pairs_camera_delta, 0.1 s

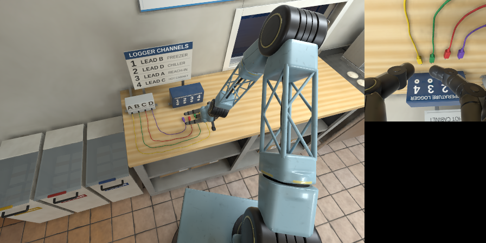R 142 -31 1149, -14 12 98, -98 12 -15, 24, tips 0 -30 175, 30 118 163, 0 17 175, -30 118 163. Camera 1040, 0 -58 -82

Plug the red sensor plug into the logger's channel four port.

position x=-31 y=-2 z=+26 rotation rx=+3.5 ry=-1.6 rz=-1.4 grip=+7 thumb thumb_x=+0 thumb_y=+2 thumb_z=+1 index index_x=+0 index_y=+6 index_z=-5 middle middle_x=+0 middle_y=+9 middle_z=+3 ring ring_x=+0 ring_y=+6 ring_z=-5
